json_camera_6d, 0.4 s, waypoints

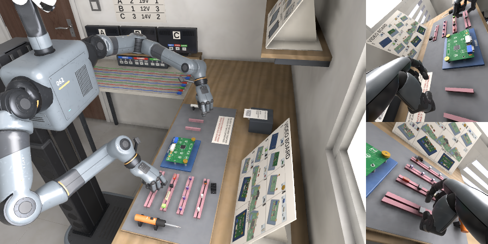R -115 257 1016, 7 79 61, 89 23 -40, 10, tips 17 28 107, 26 65 109, 6 44 75, -13 40 67. L 98 -46 1260, 6 79 61, -32 -56 76, 16, tips 17 -23 108, 26 -69 109, 6 -44 75, -13 -40 66. Base. Camera 1653, -6 -79 -61
{"right": {"position": [-0.115, 0.257, 1.016], "rotation": [0.456, -0.568, 0.686, 0.888, 0.232, -0.398], "gripper": 0.010, "thumb": [0.017, 0.028, 0.107], "index": [0.026, 0.065, 0.109], "middle": [0.006, 0.044, 0.075], "ring": [-0.013, 0.040, 0.067]}, "left": {"position": [0.098, -0.046, 1.260], "rotation": [-0.945, 0.242, -0.219, -0.321, -0.562, 0.763], "gripper": 0.016, "thumb": [0.017, -0.023, 0.108], "index": [0.026, -0.069, 0.109], "middle": [0.006, -0.044, 0.075], "ring": [-0.013, -0.040, 0.066]}, "base": [0.000, 0.000, 0.000]}

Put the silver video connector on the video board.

{"right": {"position": [-0.115, 0.269, 1.027], "rotation": [0.456, -0.568, 0.686, 0.888, 0.233, -0.397], "gripper": 0.010, "thumb": [0.017, 0.028, 0.107], "index": [0.026, 0.065, 0.108], "middle": [0.006, 0.044, 0.074], "ring": [-0.013, 0.040, 0.067]}, "left": {"position": [0.098, -0.046, 1.260], "rotation": [-0.945, 0.242, -0.219, -0.321, -0.561, 0.763], "gripper": 0.016, "thumb": [0.017, -0.024, 0.107], "index": [0.026, -0.069, 0.109], "middle": [0.006, -0.044, 0.074], "ring": [-0.013, -0.040, 0.066]}, "base": [0.000, 0.000, 0.000]}
